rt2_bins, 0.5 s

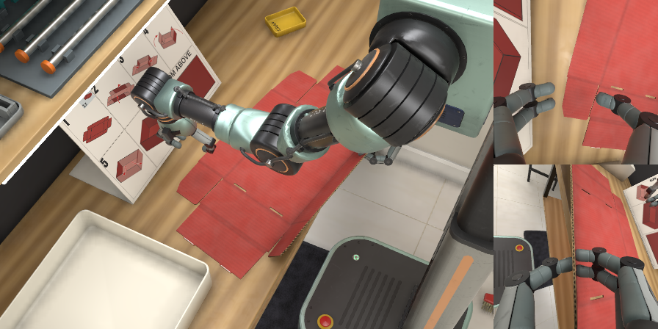R 181 -78 46, 55 57 -61, 80 -16 57, 0, tips 0 -9 129, 12 6 130, -12 6 130. L 525 96 86, -13 -20 -97, -99 -3 14, 52, tips 0 35 133, 12 -34 134, -12 -35 134. Base. Camera -25 732 1202, 31 -48 -82, -88 -47 -5

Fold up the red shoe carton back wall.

0 122 125 128 128 126 143 255 128 128 128 128 128 128 128 128 128 83 137 125 102 128 134 149 128 128 128 128 128 128 128 128 128 128 128 128
